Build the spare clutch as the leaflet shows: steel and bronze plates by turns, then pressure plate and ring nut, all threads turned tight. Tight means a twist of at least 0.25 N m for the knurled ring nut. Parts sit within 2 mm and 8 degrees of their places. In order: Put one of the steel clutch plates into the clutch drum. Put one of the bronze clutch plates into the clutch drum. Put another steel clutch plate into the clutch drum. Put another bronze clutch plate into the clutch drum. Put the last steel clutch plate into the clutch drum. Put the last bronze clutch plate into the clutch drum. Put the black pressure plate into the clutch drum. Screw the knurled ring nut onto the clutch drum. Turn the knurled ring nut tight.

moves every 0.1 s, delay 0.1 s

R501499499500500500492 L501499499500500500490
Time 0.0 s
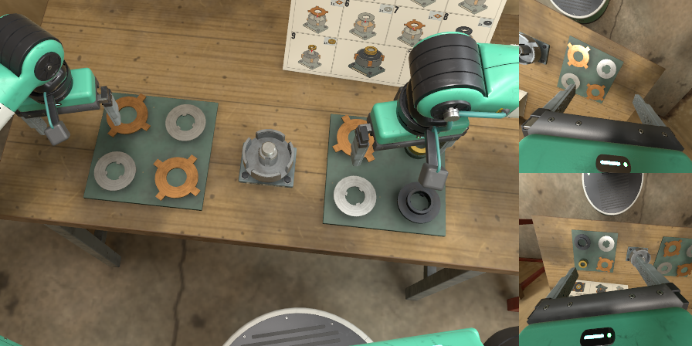C570 R548677320501600500401501485110e640637316 L424697341500600500401500485110e375654263

R501504501500501500500 L501504499500499500500
R501512504500503500500 L500511499500498500500
R502525511500505500500 L500524500500497500500
R503537519500506500500 L500537500500495500500
R503545524500508500500e503520508 L499545501500494500500
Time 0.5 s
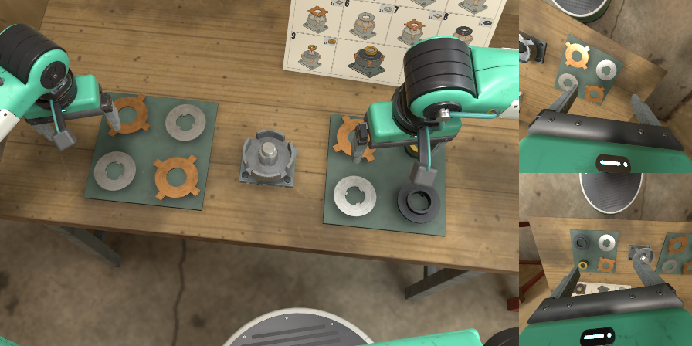C570 R548684323501600500400501491102e641640317 L424704341500600500402500482100e375656263

R503546526501508501500 L499546501500494500500
R503545525501508501500 L499545500501495500500e498513502
R504546525500508500500 L499545500501494500500e499512503
R504546526500508500500 L499544501500494500500e501513507
R503547527501508500500 L499545501500494500500e502515509
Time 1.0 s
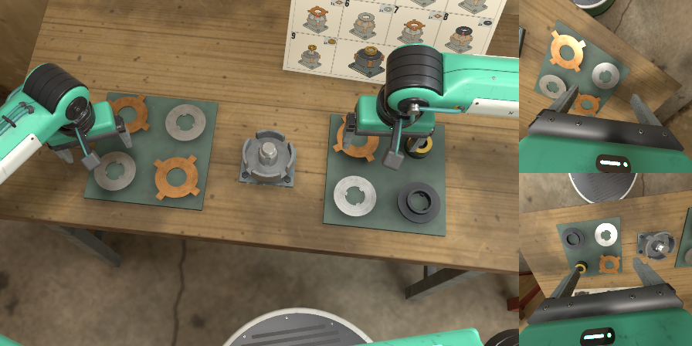C570 R549707336500600499400500504102e642652321 L423727342500600500404500472100e373664264

R503546526501508500500 L499541501500495500500e501515507
R503545525501508500500 L499535500501495500500e502513507
R504545526501508500500 L499525499501496500500e501508504
R504545526501508501500 L500513499500497500500
R503542524501508501500 L501504500500498500500
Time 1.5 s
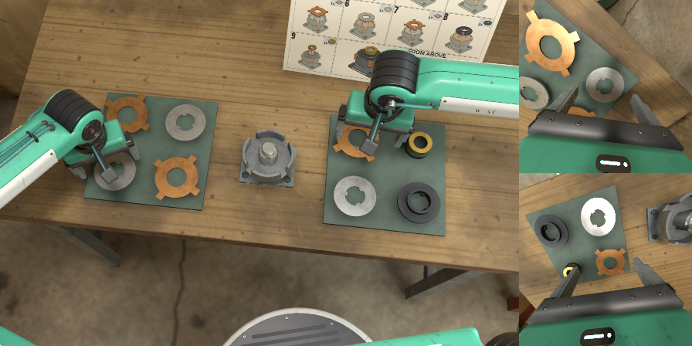C570 R550732351501600500402501519102e640664326 L423748343500600500407500463100e374671267

R503536521500508500500
R502525516500506500500
R501513509501503500500
R501505503501502500500
hold
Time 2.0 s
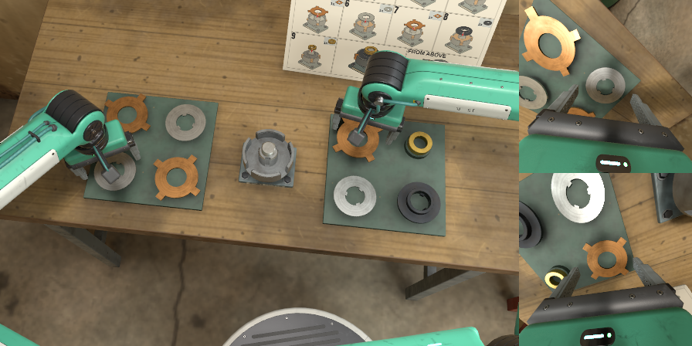C570 R551749361500600500405500530102e637673329 L423749343500600500408500461100e374671267

R501499500 L500499499
hold
hold
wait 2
R501498498 L501498498
hold
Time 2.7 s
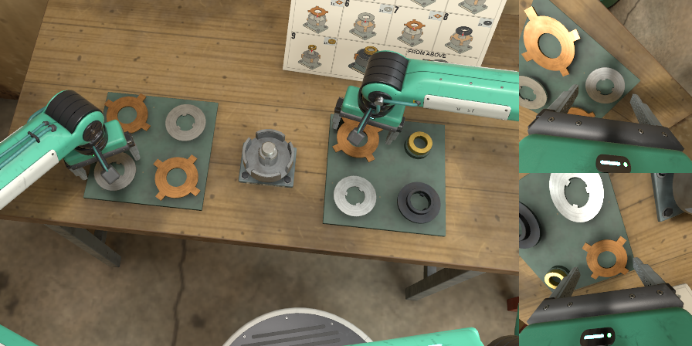C570 R551749362500600500405500531102e637673329 L422749343500600500408500461100e374671267

hold
hold
L501507499
L502516499
L501518498
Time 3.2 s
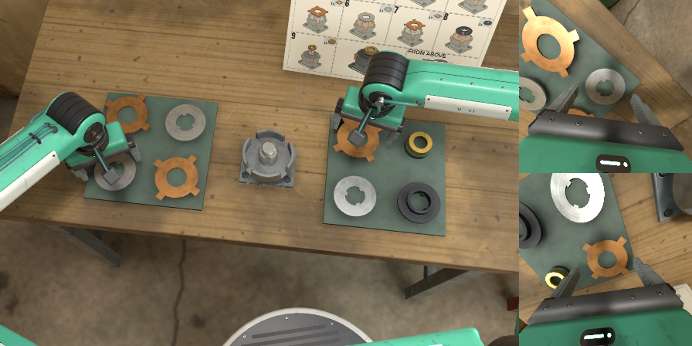C570 R551749361500600500405500531102e637673329 L423751343500600500408500461100e374672267

L501515499
L501510499
L501506499
L500502499
hold
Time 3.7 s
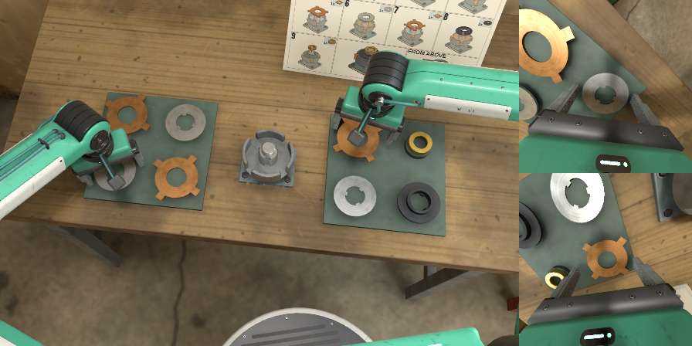C570 R551749361500600500405500531102e637673329 L423757343500600500408500461100e374675269

hold
L501499499500500500478
hold
hold
hold
L501496499
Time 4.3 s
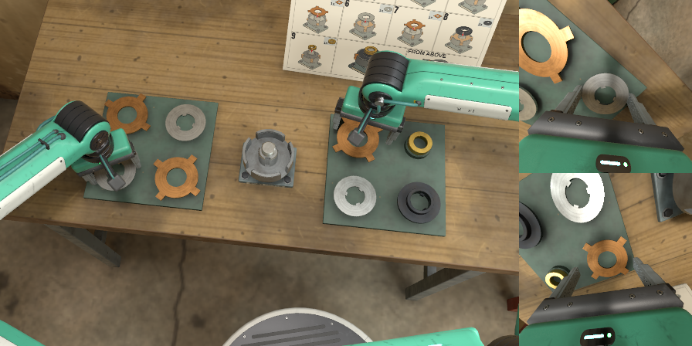C570 R551749361500600500405500531102e637673329 L423758343500600500408500461085e374675269

L501491499
L504483499501502500490
L510475499501505500500
L522470500500508500500e508487512
L536469501499511500500e513483520
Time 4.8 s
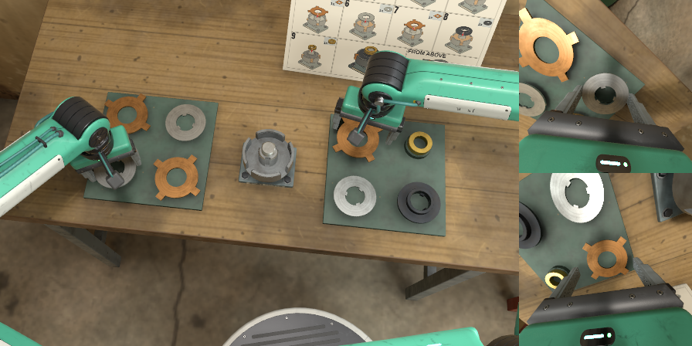C570 R551749361500600500405500531102e637673329 L425752343500600501406500465085e374673268

Re498498501 L548470502500513500500
L552471502500514500500
L551475502500514500500
L551480501500514500500
L552486501500514500500
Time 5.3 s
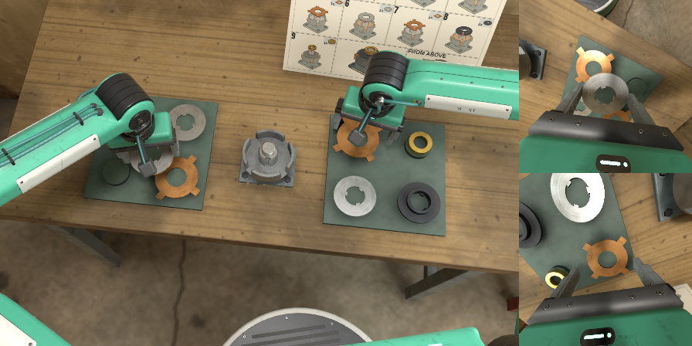C570 R551749361500600500405500531102e637672329 L446738344500600500401500485085e383665281

L551492501500514500500e530493532
L551496501500514500500e533494532
L551498502500514500500e536497532
L551499501500514499500e537499530
L551499501500514499500
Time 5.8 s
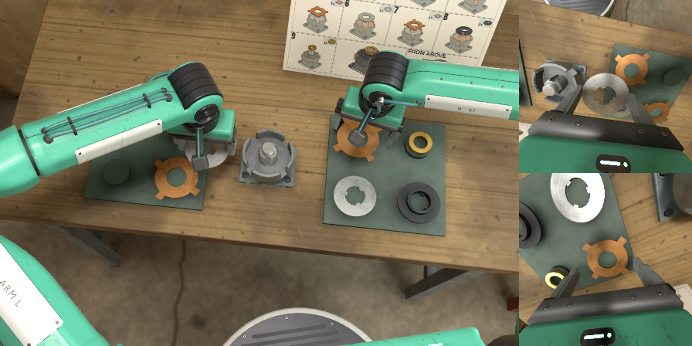C570 R551749361500600500405500531102e637672329 L476733347499600500401499514085e399661298

L548499501501514499500
L544500501501514500500
L534503500500513500500
L522505500500511499500
L510504499500508499500e509503505
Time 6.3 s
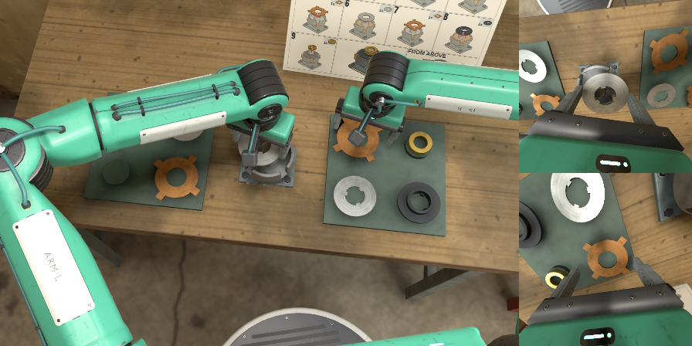C570 R552749361500600500405500531102e637672329 L500734348499600500408499539085e417662311

L503502499500505500500
L500500499
hold
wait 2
L499499499
L498499499
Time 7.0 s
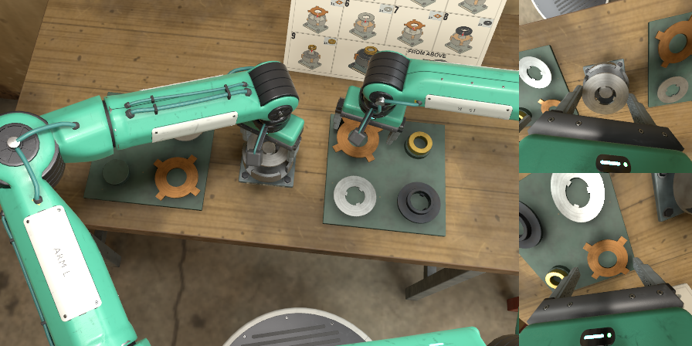C570 R551749361500600500405500531102e637672329 L503736348499600500411499546085e420663313

hold
hold
hold
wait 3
R498507500 L500503498
R497516500 L500508498
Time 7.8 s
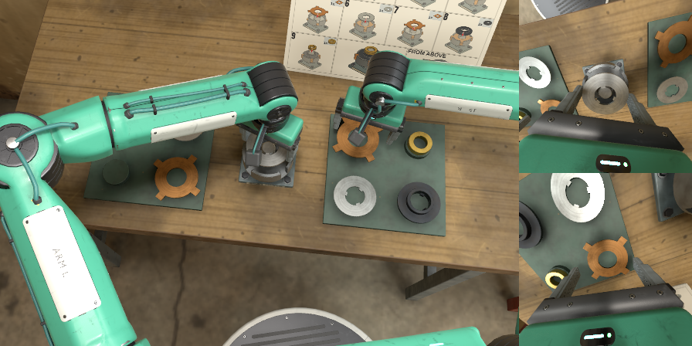C570 R551749361500600500405500531102e637672329 L502736348499600500411499546085e419663312

R498519500 L499511499
R500515500 L499510500501500499500
R500510499 L499508499
R499505498500500500479 L499505498
R499502499 L500504498
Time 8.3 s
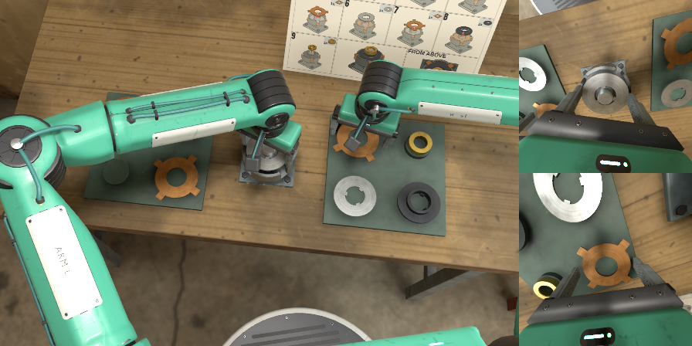C570 R551757362500600500405500531102e635676330 L502741348500600500411500546085e419666313

L500505499
L500504499
L500502499500500500515
hold
R500499499501500500490
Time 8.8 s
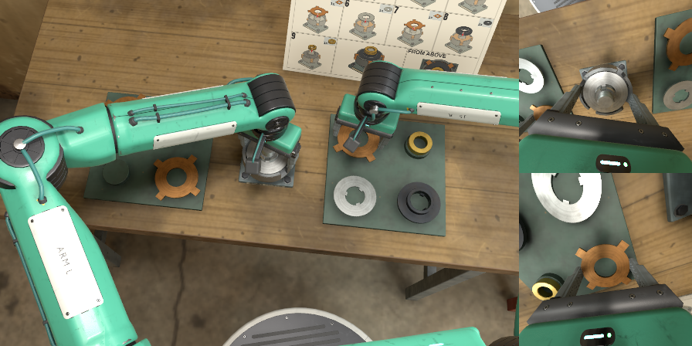C570 R551758362500600500405500531088e635677330 L502744348500600501411500546100e419668313

L499499499
hold
hold
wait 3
R500492499 L500491499
R498481498500499500500 L500483499
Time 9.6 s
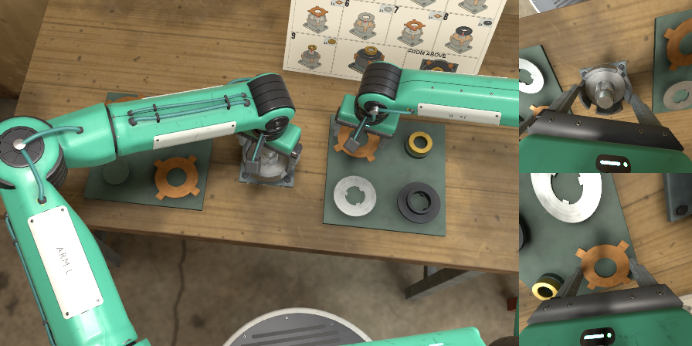C570 R551758362500600500405500531088e635677330 L502743348500600501411500546100e419668313

R488466496500498500500 L499478499e500488498
R478455494500497500500 L496479500e498489497
R467453492500496500500 L485485506500499500500e492495495
R462460490500496500500 L473495513e485500492
R459473489500496500500 L463499519500498500500
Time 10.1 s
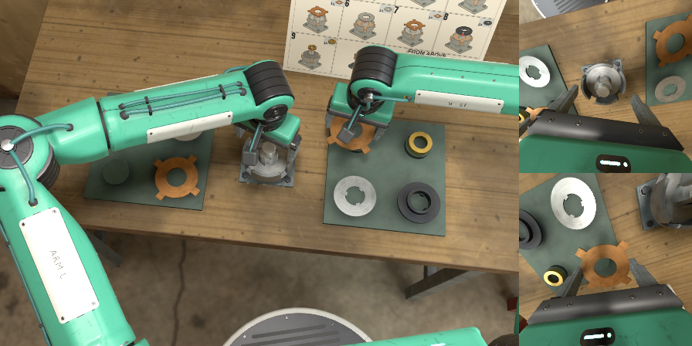C570 R543741359500600500404500527088e631668332 L500734349500600501411499546100e417663311

R459484489500496500500e465491513 L458499522500498500500
R460493489500496500500e465494512 L456499523500498500500
R460497489500496500500e465497511 L456501522500498500500
R461498489500496500500 L456509522
R461498489500495500500 L457518522501498501500
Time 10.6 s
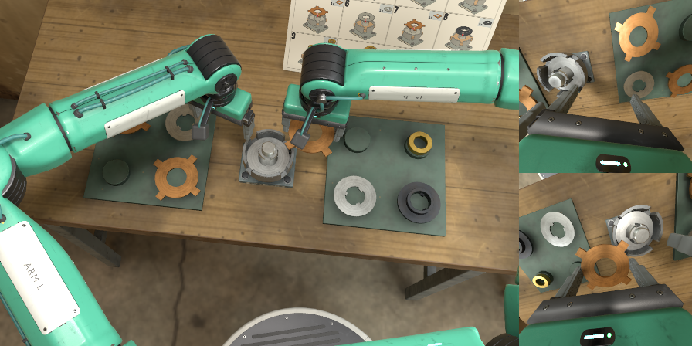C570 R521733354500600500402500520088e612663338 L478735361500600500409500543100e405664304

R464500490500495501500 L462529520
R469502491500496501500 L468532518500498500500e495519499
R479504494500497501500 L479524511e498513500
R489505496500497500500 L489512505
R496504497 L497503501
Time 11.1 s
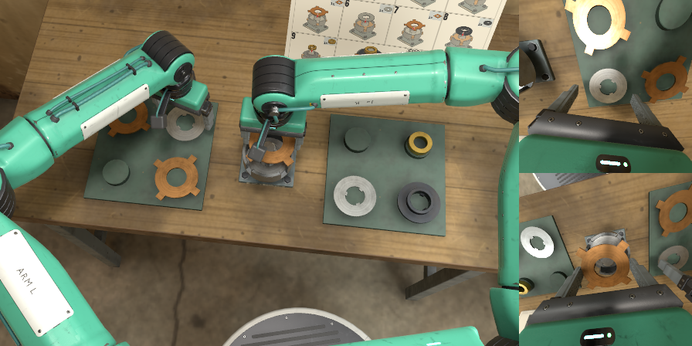C570 R503734349500600500401500512088e596665341 L458748370500600499408501540100e400672301

R500501498501499500500
hold
hold
hold
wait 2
L503498499
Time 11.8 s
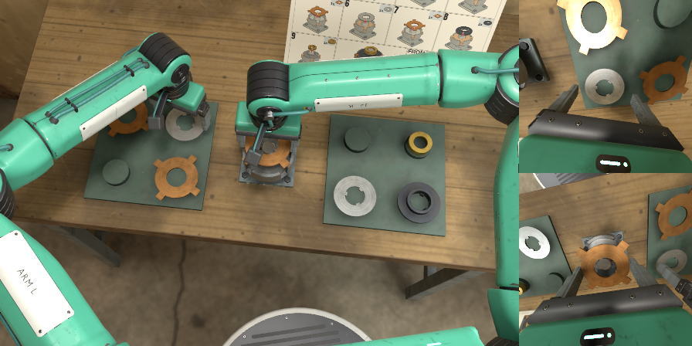C570 R502736348500600500401500510088e594665341 L457749371500600500408500540100e400673301

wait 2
L501499499
hold
L501500499
R501501498 L501506500
R502503497 L501514500
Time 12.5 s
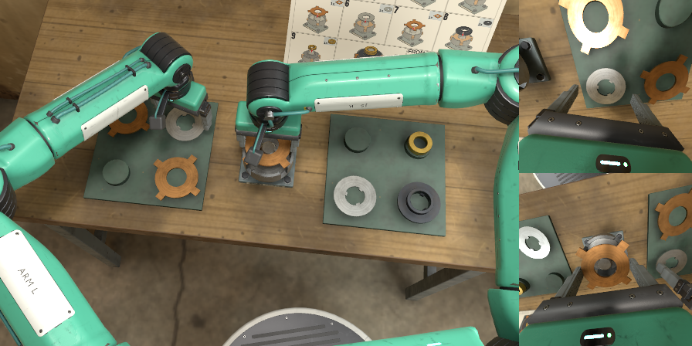C570 R502736348500600500401500510088e595665341 L458749371500600500408500540100e400673301

R502507497 L501517499
R501509498 L501515499501499500500
R501508499 L500511499
R501506499 L500507499500500501478
R501505499
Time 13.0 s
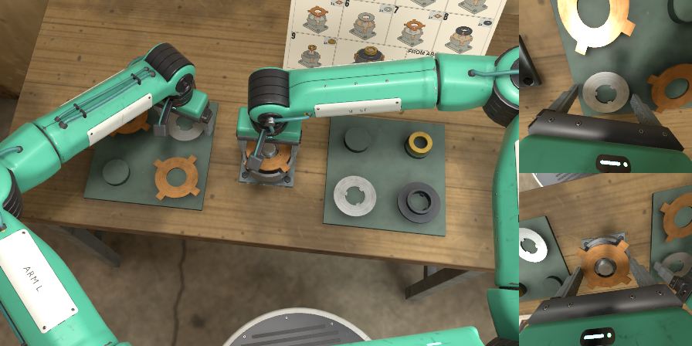C570 R503740348500600500401500510088e595668341 L458757371500600500408500539100e401677302

R501504499
R501504499
R500504499
R500503499
R501502499500501501514 L501499499500500500490
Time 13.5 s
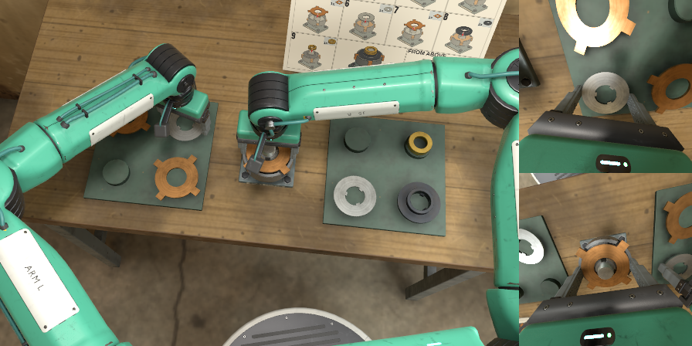C570 R503743348500600500401500510088e594669342 L458758371499600500408499539086e401677303

hold
R501499499500500500500
hold
hold
hold
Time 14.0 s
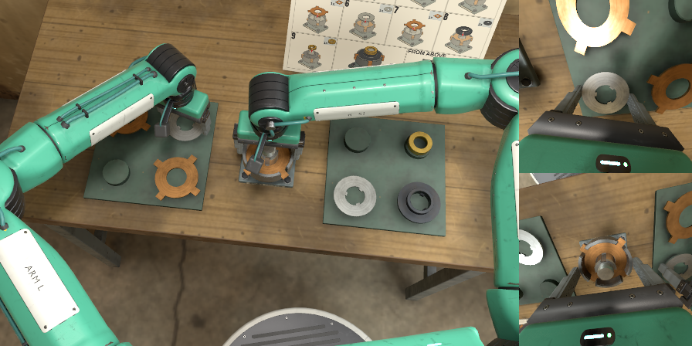C570 R503744348500600500401500511102e594670342 L458758371499600500408499539086e401677303

R501492499 L501490499
R501483499 L503480498500499499500e500489499
R502477498e503487498 L510466493501494500500
R505477497500499500500 L519456488500489500500
R515484493500497500500 L529453484500487500500
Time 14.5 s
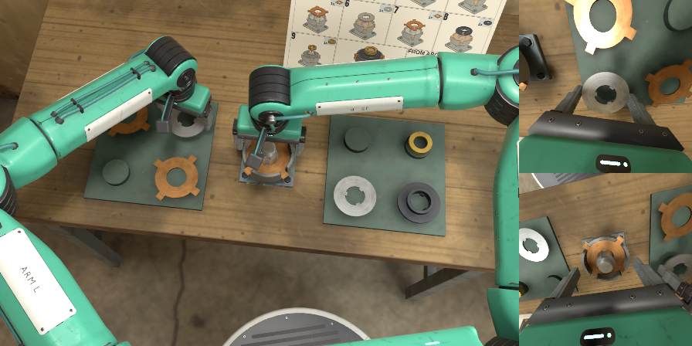C570 R503737348500600500401500510102e595667341 L461748370499600501406499534086e401673302

R527495488500495500500 L535460481500486500500
R538499484500494500500 L538472480499485500500
R544500481500494500500 L538484480499485500500
R545505479500494500500 L537493479500485500500e519491511
R544511479500494500500 L536497479500485500500
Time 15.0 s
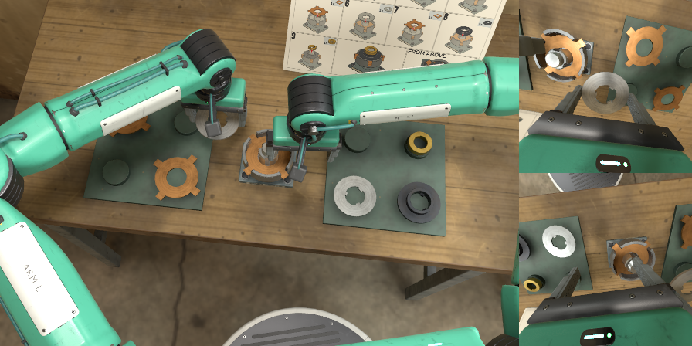C570 R518734342500600500400500502102e610664338 L478733361500600500400500510086e406664304

R544520479500493500500e541509486 L536498480500485500500
R544526479499493499500 L535499481500485500500
R540526481499494499500 L533500481500485500500
R533521484500495500500 L528502484500486499500
R522514489500496500500 L520504488500487499500
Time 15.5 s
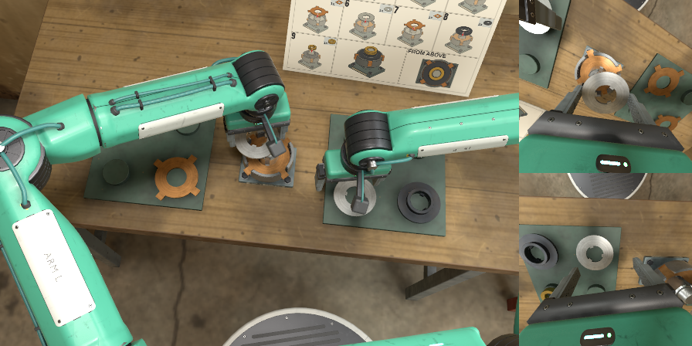C570 R543746331500600500401500489102e632669331 L498733351499600501402499479086e416660310

R511506494500497499500 L510505493500489500500
R504501497 L503504496500493500500
L500502498
L500500499
hold
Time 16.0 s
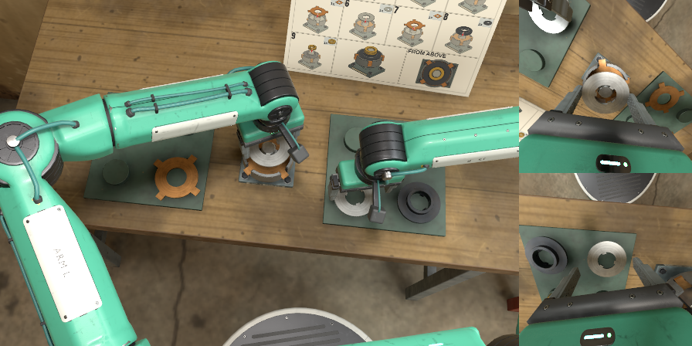C570 R548749329500600500401500485102e639672328 L503735349499600500406500466086e420661312

hold
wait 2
L499499499500499500500
R499500499
R498500499
hold
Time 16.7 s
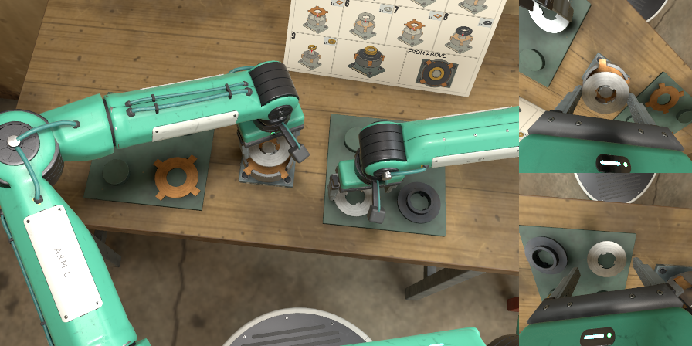C570 R548749329500600500401500486102e638672328 L503736349499600500406500465086e420661312

hold
R500499499
hold
L500501499
L499507499e501502501
L499511499
L499511499
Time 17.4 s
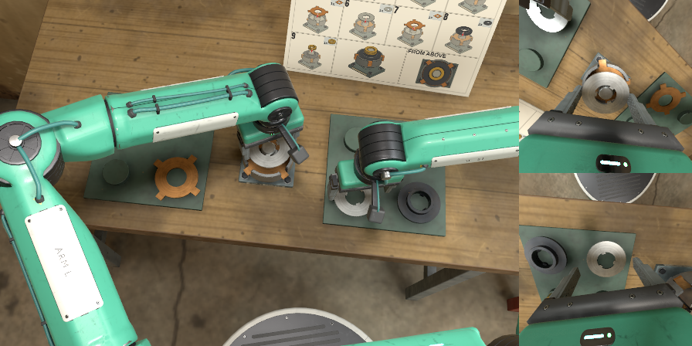C570 R548749329500600500401500486102e638672328 L503738349499600500406500465086e420661313

L499509499
L499506499
L500504499
L500504499
L500503499
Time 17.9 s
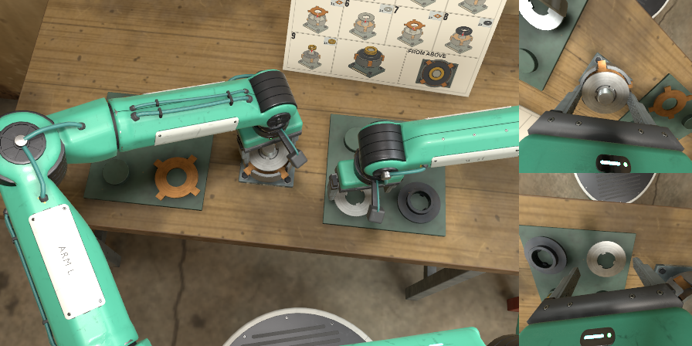C570 R548749329500600500401500486102e638672328 L503742349499600500406500465086e420664313

L500502499
L500500499500500500514
hold
hold
hold
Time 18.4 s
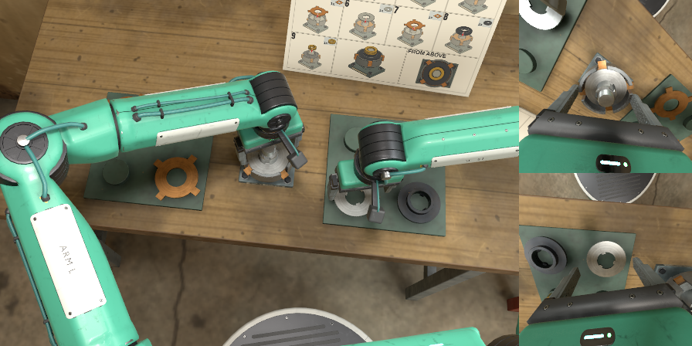C570 R548749329500600500401500486102e638672328 L503743349499600500406499465100e421664313

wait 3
L499500498
L498500498
L498500499
hold
hold
L499491499
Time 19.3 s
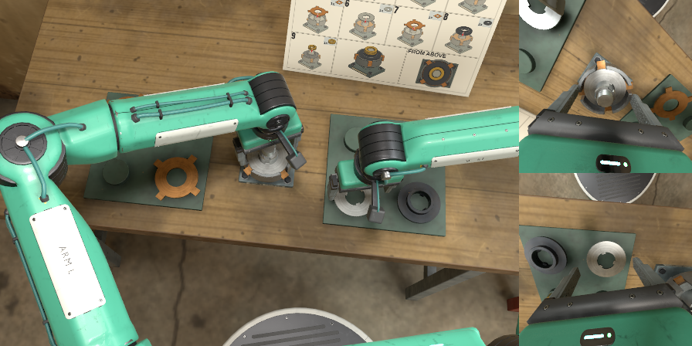C570 R548749329500600500401500486102e638672328 L502744349499600500406499465100e420665313

L499483499
L499478499
L496478498500501500503
L484485496500503500500e485492491
L471494494500504500500e477496487
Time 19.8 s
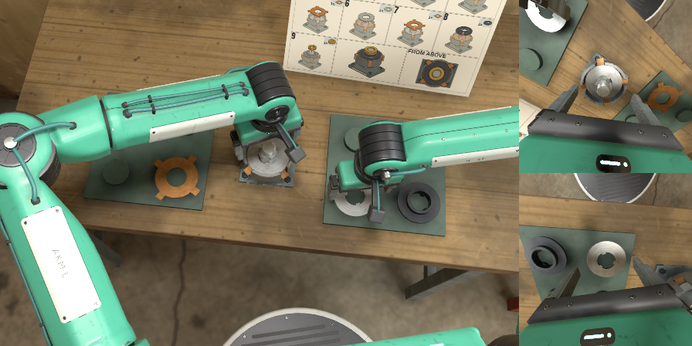C570 R548749329500600500401500486102e638672328 L502736349499600500406499466101e419661312

L460499493500505500500e468502482
L454501492500505500500e462504477
L452505491500505500500e461505474
L452510490500506500500e464509474
L452519491500506500500e465513473
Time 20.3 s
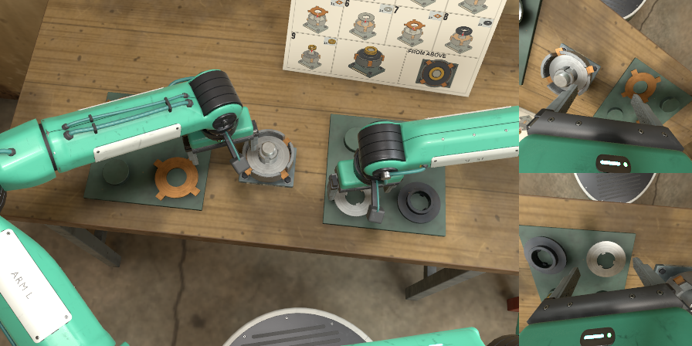C570 R548749329500600500401500486102e638672328 L478736344500600501403500475103e402661301

L453526491500505500500e469515474
L458525492500505500500e475515477
L465521493500505500500e480512480
L477513495500503501500
L488506497500502501500
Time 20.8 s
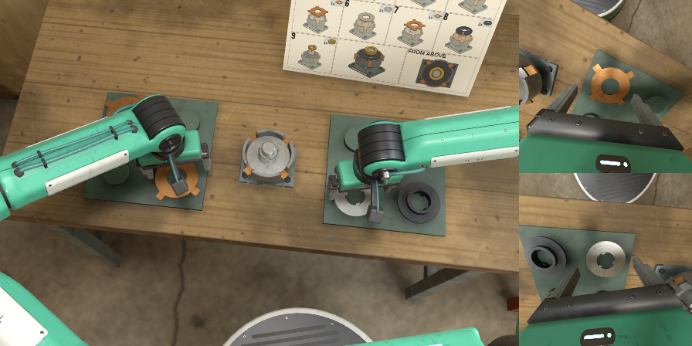C570 R547749329500600500401500486102e638672328 L456748340500600500401500485103e386668286

L496502498
L499500499
hold
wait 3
L501499500
L502499500
